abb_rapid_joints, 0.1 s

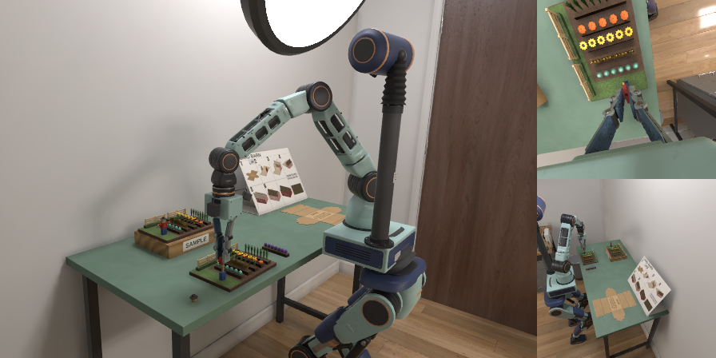R joints -54 33 15 94 -10 54 -20, 253 477 91, 0 0 -100, -100 -3 0, 12. Torso joints 287. Base. Camera -480 1224 554, 59 -77 -22, -79 -62 3
MoveAbsJ [-54.0,33.0,15.0,93.5,-9.9,54.5,-19.6], vmax, fine, tool0;
g_MoveTo 11.8;
Set_torso [287.4];
Set_base [0.0,0.0,0.0];

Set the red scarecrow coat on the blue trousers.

MoveAbsJ [-54.0,33.5,14.9,93.9,-10.0,53.7,-19.5], vmax, fine, tool0;
g_MoveTo 0.0;
Set_base [-0.1,-0.1,0.0];
